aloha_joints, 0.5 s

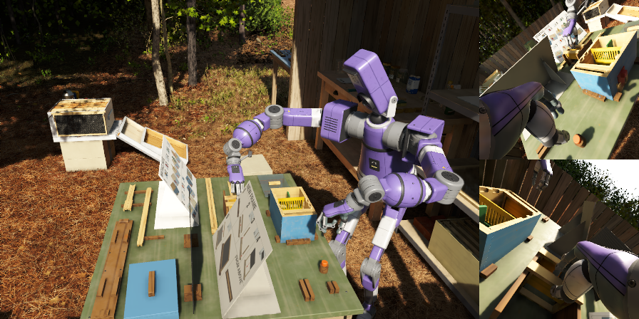R joints -61 120 70 65 142 -49 -70, 596 -349 111, 9 11 -99, 62 78 14, 15, tips 15 31 124, 24 62 125, 7 62 125, -10 40 63. L joints 109 39 -76 78 98 -64 -28, 604 117 178, 0 0 -100, -45 89 0, 33, tips 15 -23 125, 23 -70 125, 6 -70 126, -10 -40 66. Torso joints 412. Base. Camera 1626 635 988, -65 -62 -44, -69 72 1
[1.904, 0.688, -1.326, 1.368, 1.718, -1.115, -0.494, 0.34, 0.015, -0.023, 0.125, 0.023, -0.070, 0.125, 0.006, -0.070, 0.126, -0.010, -0.040, 0.066, -1.063, 2.091, 1.224, 1.142, 2.486, -0.853, -1.226, 0.16, 0.015, 0.031, 0.124, 0.024, 0.062, 0.125, 0.007, 0.062, 0.125, -0.010, 0.040, 0.063, 0.412, 0.000, 0.000, 0.000]

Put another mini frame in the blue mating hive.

[1.904, 0.688, -1.326, 1.368, 1.718, -1.115, -0.494, 0.35, 0.015, -0.023, 0.125, 0.023, -0.071, 0.125, 0.006, -0.071, 0.126, -0.010, -0.040, 0.066, -0.893, 2.066, 1.201, 1.186, 2.417, -0.950, -1.092, 0.00, 0.016, 0.047, 0.119, 0.023, 0.053, 0.123, 0.006, 0.053, 0.121, -0.010, 0.040, 0.058, 0.412, 0.000, 0.000, 0.000]
